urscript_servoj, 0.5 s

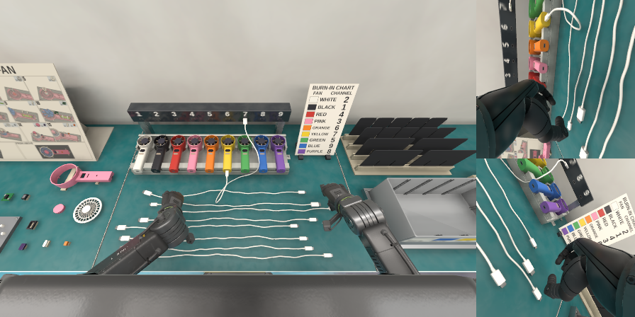R joints -27 31 0 124 10 -54 5, 371 -306 72, 11 -24 -96, 97 23 5, 11, tips 14 22 91, 14 56 92, 5 36 63, -8 34 56, -18 33 50. L joints -11 37 -40 124 -28 -80 25, 350 236 64, 11 60 -79, -96 26 6, 14, tips 14 -21 90, 14 -59 92, 5 -37 62, -8 -34 56, -18 -33 50. Torso joints 817. Base. Head 0 56. Camera 121 0 696, 56 0 -83, 0 -100 0
servoj([-0.4711, 0.5483, 0.0008, 2.1687, 0.1695, -0.9443, 0.0787]) # right
rq_move(219) # right
set_thumb([0.014, 0.022, 0.091]) # right
set_index([0.014, 0.056, 0.092]) # right
set_middle([0.005, 0.036, 0.063]) # right
set_ring([-0.008, 0.034, 0.056]) # right
set_little([-0.018, 0.033, 0.050]) # right
servoj([-0.1907, 0.6448, -0.6929, 2.1705, -0.4847, -1.3915, 0.4296]) # left
rq_move(210) # left
set_thumb([0.014, -0.021, 0.090]) # left
set_index([0.014, -0.059, 0.092]) # left
set_middle([0.005, -0.037, 0.062]) # left
set_ring([-0.008, -0.034, 0.056]) # left
set_little([-0.018, -0.033, 0.050]) # left
set_torso([0.817])
set_base([0.000, 0.000, 0.0000])
set_head([0.0000, 0.9758])

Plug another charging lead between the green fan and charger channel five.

servoj([-0.4734, 0.4793, 0.0799, 2.0006, 0.1562, -0.8992, 0.1591]) # right
rq_move(218) # right
set_thumb([0.014, 0.023, 0.091]) # right
set_middle([0.005, 0.037, 0.063]) # right
set_ring([-0.008, 0.034, 0.055]) # right
servoj([-0.2754, 0.4081, -0.5551, 1.9614, -0.7626, -1.3903, 0.5255]) # left
set_ring([-0.008, -0.034, 0.055]) # left
